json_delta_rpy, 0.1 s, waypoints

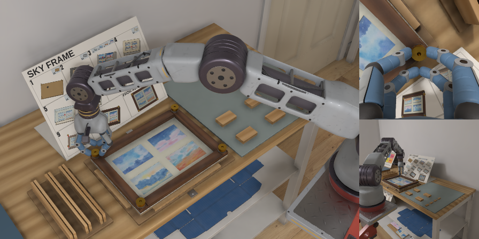R 939 380 860, 0 0 -100, 76 65 0, 19, tips 18 -17 146, 18 18 146, -18 6 143, -18 -6 143. Base. Camera 155 914 1919, 45 -53 -72, -76 -65 0

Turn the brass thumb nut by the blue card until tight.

{"arm": {"position": {"x": -15.3, "y": -3.4, "z": 0.0}, "rotation": {"roll": 0.0, "pitch": -0.1, "yaw": -55.1}, "grip": 0.04, "thumb": {"thumb_x": 0.2, "thumb_y": 9.0, "thumb_z": -3.4}, "index": {"index_x": 0.0, "index_y": -13.4, "index_z": -4.8}, "middle": {"middle_x": 0.0, "middle_y": -4.4, "middle_z": -2.4}, "ring": {"ring_x": 0.0, "ring_y": 4.2, "ring_z": -1.9}}, "base": {"forward": 0.0, "left": -0.1, "turn_left": 0.0}}
